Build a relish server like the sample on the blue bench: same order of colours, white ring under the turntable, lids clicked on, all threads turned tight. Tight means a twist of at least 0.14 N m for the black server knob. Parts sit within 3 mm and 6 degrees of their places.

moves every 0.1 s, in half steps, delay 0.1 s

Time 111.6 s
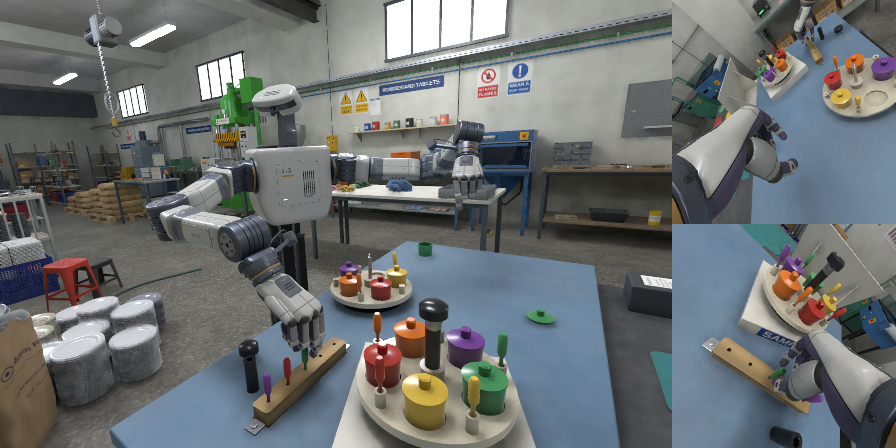C513 R481587378499600500585501448008t515531625i515566625m506543574r490540566l478539559e398537442 L584544475501600499537500593020t515478624i515428625m506457574r490460566l479461560e591527572

R501502501t500505500i500495500
Rt500505500i500495500
Rt500505500i501495500
Rt500503499i500497499
Rt500507497i501494497m500500499r500500499l500500499
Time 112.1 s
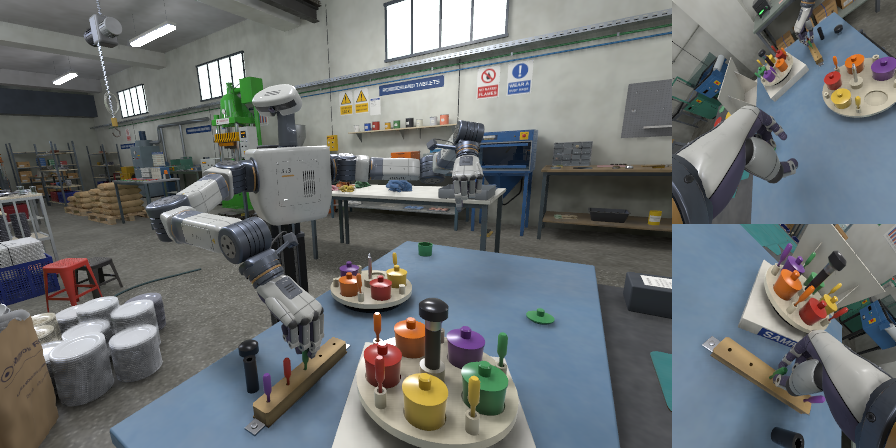C513 R481587378500600500585501448001t515536625i516560626m506543574r490540566l478539559e398537442 L584544475501600499537500593020t515478624i515428625m506457574r490460566l479461560e591527572

Rt501511496i502490496m501500497r500500497l501500497
R499498499t501512495i502489496
R500478500t501511496m500500497r500500497l501501497
R500454503m500500497r500500497l501501497
R504440516m500500497
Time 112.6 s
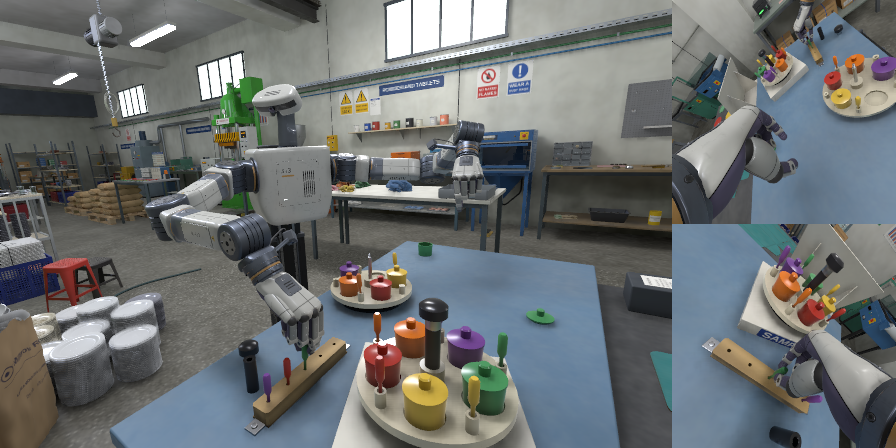C513 R481584378500600500585501448000t515538624i516560625m506544571r490540562l479539556e398537442 L584545475501600499537500593020t515478624i515428625m506457574r490460566l479461560e591527572

R509436533m500500497r500500497l500500498
R519448563t502510497m500500497r500501497l500500498e473474501
R526464589e469478502
R531476607500500500500m500500497r500501498l500501498e470484504
R531478609
